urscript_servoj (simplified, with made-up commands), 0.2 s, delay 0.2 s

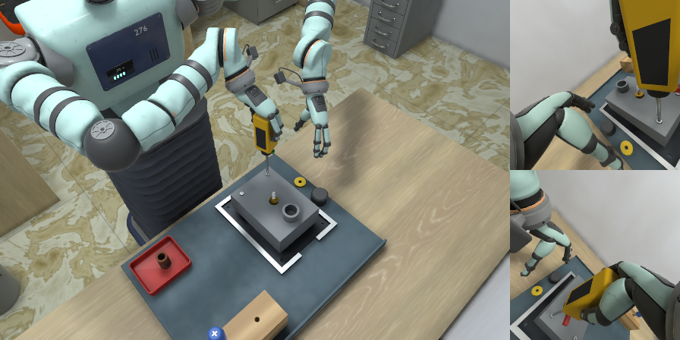R joints 94 13 -68 101 94 -127 143, 418 125 260, 2 2 -100, 100 4 2, 36, tips 8 15 104, 19 62 105, 5 65 105. L joints 69 86 -77 124 73 -39 70, 457 223 179, -7 -29 -95, -97 24 0, 81, tips 12 11 103, 18 -89 104, 4 -89 105. Torso joints 252. Base. Camera 864 -262 877, -49 37 -79, 66 75 -5
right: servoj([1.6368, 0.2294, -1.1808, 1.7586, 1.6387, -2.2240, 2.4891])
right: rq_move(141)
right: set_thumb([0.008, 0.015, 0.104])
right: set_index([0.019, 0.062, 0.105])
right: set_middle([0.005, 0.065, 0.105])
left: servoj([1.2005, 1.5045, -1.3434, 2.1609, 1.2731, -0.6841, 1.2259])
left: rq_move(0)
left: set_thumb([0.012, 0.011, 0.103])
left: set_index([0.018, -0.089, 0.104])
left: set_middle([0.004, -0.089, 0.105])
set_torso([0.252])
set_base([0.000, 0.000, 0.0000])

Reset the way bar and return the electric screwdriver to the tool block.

right: servoj([1.5699, 0.2574, -1.1241, 1.8025, 1.5450, -2.1350, 2.2371])
right: rq_move(190)
right: set_thumb([0.025, 0.046, 0.094])
right: set_index([0.017, 0.040, 0.098])
right: set_middle([0.004, 0.052, 0.101])
left: servoj([1.2005, 1.5063, -1.3429, 2.1631, 1.2723, -0.6842, 1.2271])
left: set_thumb([0.013, 0.011, 0.103])
left: set_index([0.018, -0.089, 0.105])
